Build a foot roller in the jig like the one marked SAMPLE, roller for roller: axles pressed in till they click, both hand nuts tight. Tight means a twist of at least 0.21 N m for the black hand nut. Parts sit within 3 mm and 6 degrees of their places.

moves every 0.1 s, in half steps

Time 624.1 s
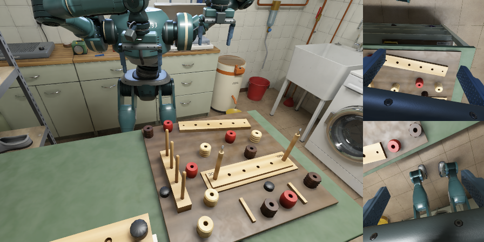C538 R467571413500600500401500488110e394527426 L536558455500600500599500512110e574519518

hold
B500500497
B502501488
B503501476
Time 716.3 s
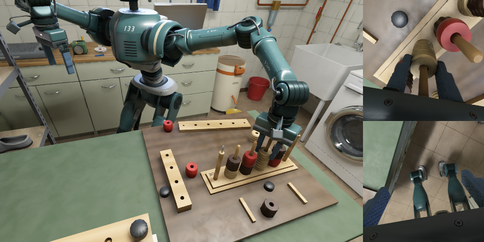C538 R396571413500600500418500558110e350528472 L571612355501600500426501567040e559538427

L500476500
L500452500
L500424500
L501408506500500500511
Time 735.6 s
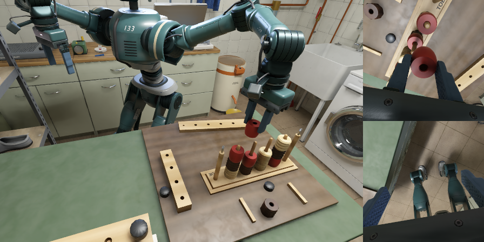C538 R396571413500600500418500558110e350527472 L554584352500600500445499584037e554525427

L519510485
hold
hold
L500500500
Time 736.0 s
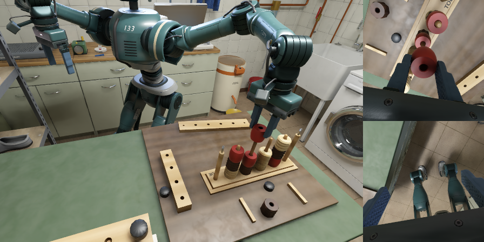C538 R396571413500600499418500558110e350527472 L557585350501600500445500584037e554527425

L500502500
L502512499
L502522499
L503530501
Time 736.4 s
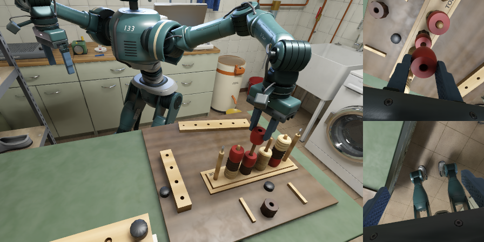C538 R396571413500600500418500558110e350527472 L557588350500600500445500584037e554528425

L501534502
L500546500
L500558500
L500554500
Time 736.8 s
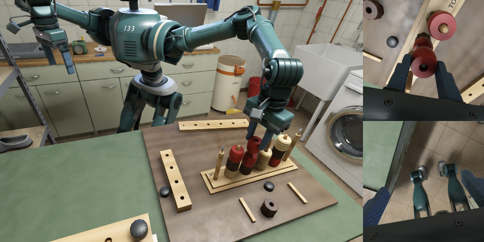C538 R396571413500600500418500558110e350527472 L557598350501600500445500584037e555530424

L502540499
L500520500
hold
L500500500
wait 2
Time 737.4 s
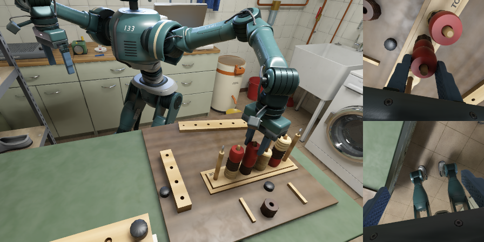C538 R396571413500600500418500558110e350527472 L558602350501600500445500584037e555532424

hold
L500498500500500500510
L500494500500500500508
L500478500
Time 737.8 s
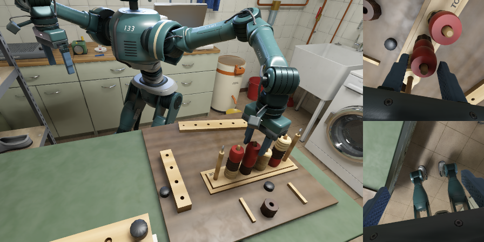C538 R396571413500600500418500558110e350527472 L557601350501600500445500584045e555532424

L501456497498498501511
L504436479494492506500
L508430458493484511500
L512464445488478516500
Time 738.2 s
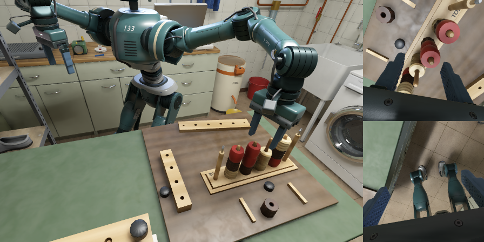C538 R396571413500600499418500558110e350527472 L559589344495600496439500579056e554531423

L513508439486474520500
L514544436483472519500
L515564438480470518500
L515574438479470516500
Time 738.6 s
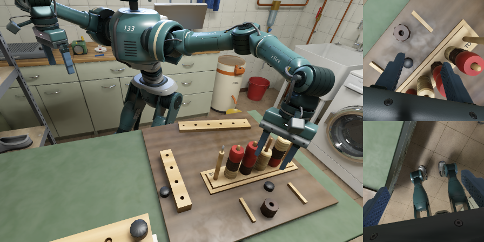C538 R396571413500600499418500558110e350527472 L562598332484597482424500565056e554541416

L516574440479472516500
L516574440478472515500
L517568442479472512500
L513552454482478508500
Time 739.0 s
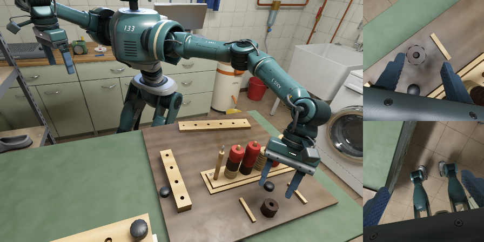C538 R396571413500600499418500558110e350527472 L565613320480591465413500549056e553552411

L509536467487486505500
L506518483492492502500
hold
hold
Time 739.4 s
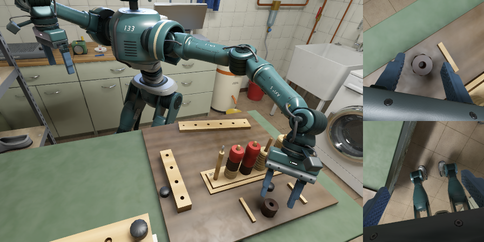C538 R396571413500600499418500558110e350527472 L566616317480589459411501545056e553556410

hold
L498520501
L498540501
L498550501
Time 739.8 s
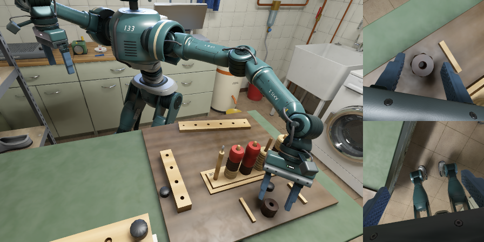C538 R396571413500600500418500558110e350527472 L566621317480589459411501545056e552557410

L500544500502500499460
L500526500502500499460
L500510500500500500460
L500502500500500500460
